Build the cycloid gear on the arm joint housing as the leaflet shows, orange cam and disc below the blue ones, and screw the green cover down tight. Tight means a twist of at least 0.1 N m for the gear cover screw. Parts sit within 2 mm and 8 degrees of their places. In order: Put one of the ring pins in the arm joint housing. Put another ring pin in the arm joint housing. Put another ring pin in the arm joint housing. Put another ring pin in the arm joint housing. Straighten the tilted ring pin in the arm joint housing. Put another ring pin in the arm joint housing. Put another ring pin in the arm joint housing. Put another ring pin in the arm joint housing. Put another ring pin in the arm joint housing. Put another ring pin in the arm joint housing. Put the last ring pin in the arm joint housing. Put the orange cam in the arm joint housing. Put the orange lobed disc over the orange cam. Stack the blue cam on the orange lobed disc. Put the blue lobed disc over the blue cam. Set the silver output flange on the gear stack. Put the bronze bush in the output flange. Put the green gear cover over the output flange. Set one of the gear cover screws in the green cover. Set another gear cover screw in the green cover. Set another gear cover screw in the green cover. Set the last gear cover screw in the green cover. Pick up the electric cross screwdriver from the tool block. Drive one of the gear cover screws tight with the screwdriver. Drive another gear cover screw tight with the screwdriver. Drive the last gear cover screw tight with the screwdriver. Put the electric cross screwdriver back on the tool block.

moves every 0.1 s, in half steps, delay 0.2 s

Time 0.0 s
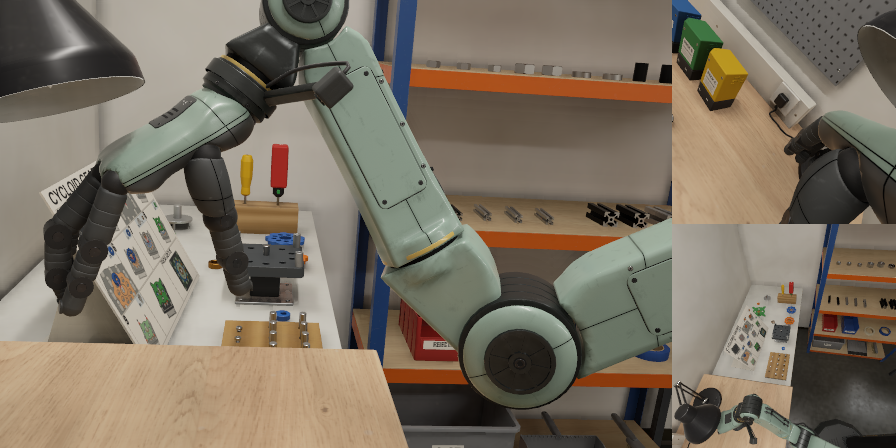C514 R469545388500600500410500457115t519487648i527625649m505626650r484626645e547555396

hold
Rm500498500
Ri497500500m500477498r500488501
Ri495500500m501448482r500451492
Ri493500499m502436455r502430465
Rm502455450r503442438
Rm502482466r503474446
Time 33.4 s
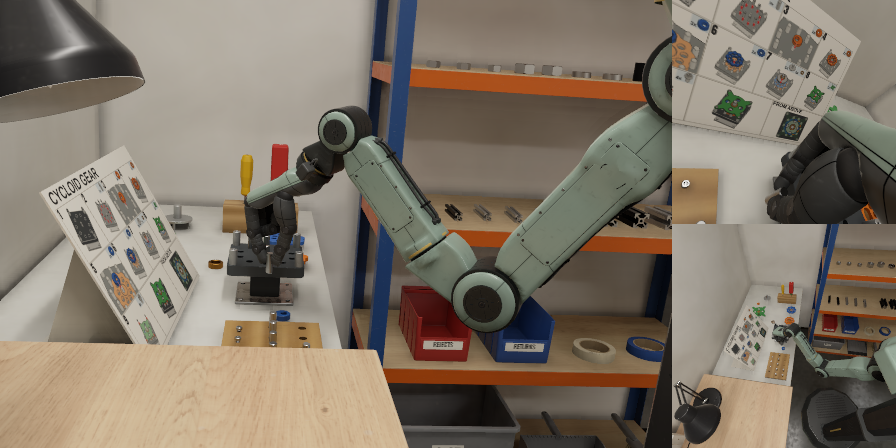C514 R478584540501600499414501551000t519542648i522568650m508554576r487551568e567583502

R508470600503524502500
R514476602503524502500
R514494595502522501500
R514518580500516500500
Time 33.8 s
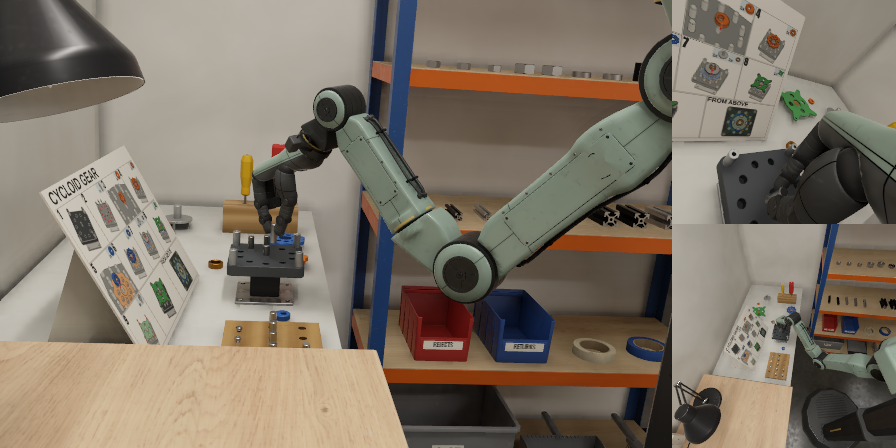C514 R478577563500600499425500566000t519542648i522568650m508554576r487551568e561576512

R510536556503510500500
R503544528503506500500
R501536508
R502518501
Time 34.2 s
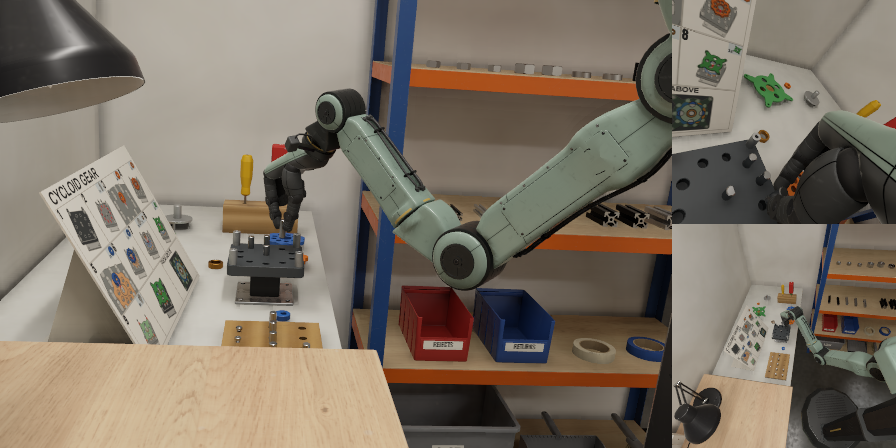C514 R481581579500600500433500574000t519542648i522568650m508554576r487551568e561573519

hold
hold
hold
R498502496
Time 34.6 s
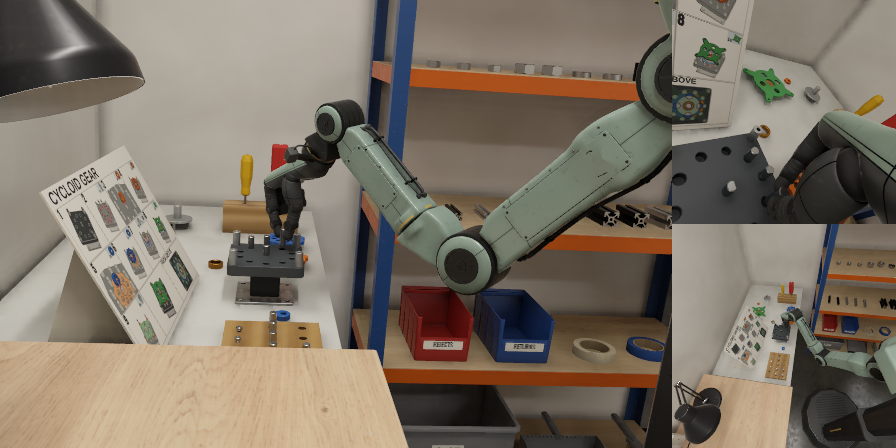C514 R481585579500600500433500574000t519542648i522568650m508554576r487551568e563575518

R497504495
R498508496
R500514500
R502518501
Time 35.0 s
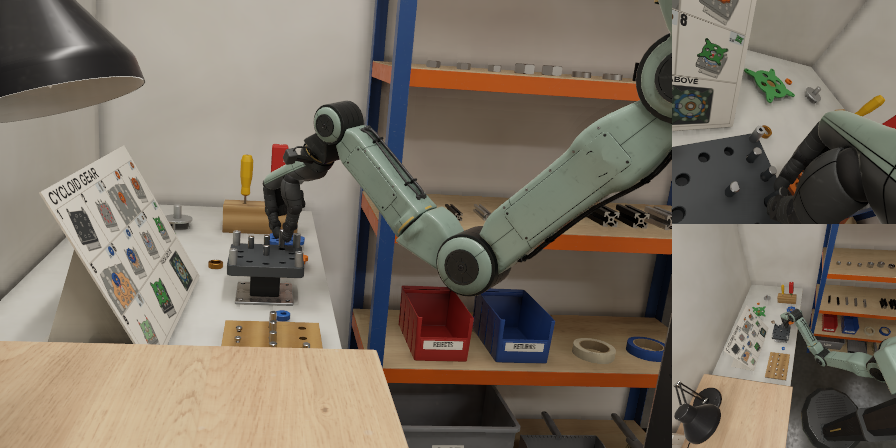C514 R480586578500600500433500574000t519542648i522568650m508554576r487551568e563575518

R503520500
R501520498501500498500
hold
R500504500500500500500t500505499i501494498r500501500
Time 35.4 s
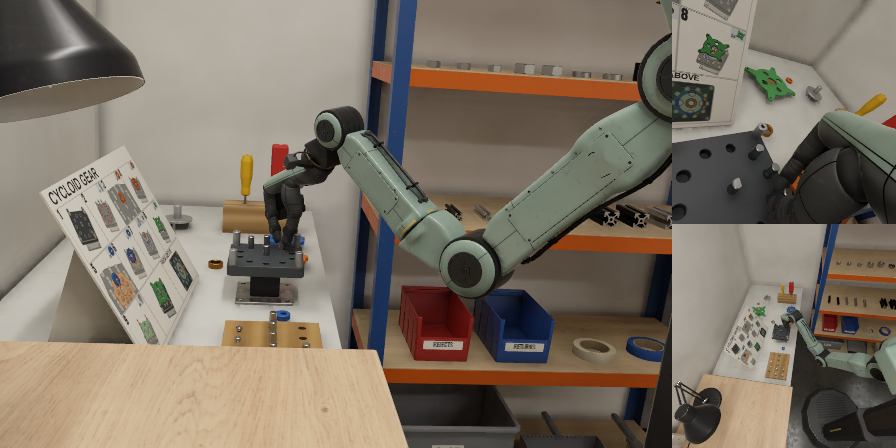C514 R481589579500600500433500574000t520546647i522564649m508554576r487551568e564576517

Rt500502499i501497499
Rt499495501i499506501m500499510r500498509
Rm500499508r500499508
R500500500t500496501i499506501m500500504r500499506
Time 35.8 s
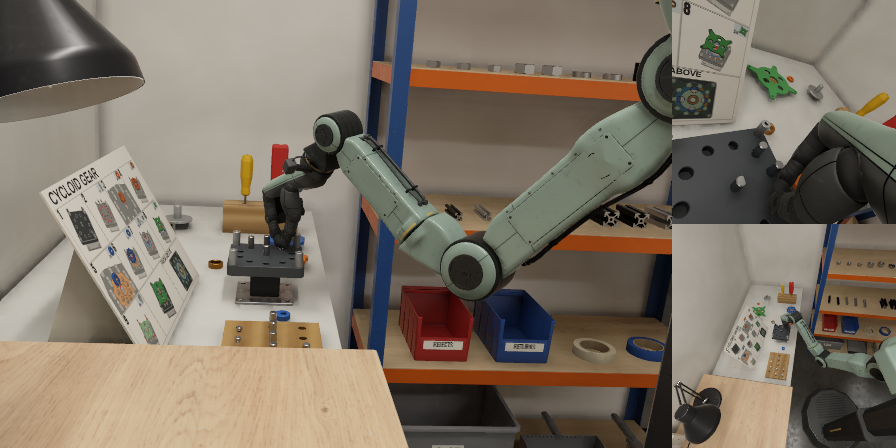C514 R481590578500600501433500574000t520547647i523562649m508554576r487551568e565577517

R500498500t500497501m500500502r500499502
Ri499503500m500500502
Rt500494500i499506500m500500503r500499502
Rt500493500i499508500m500500503r500500503
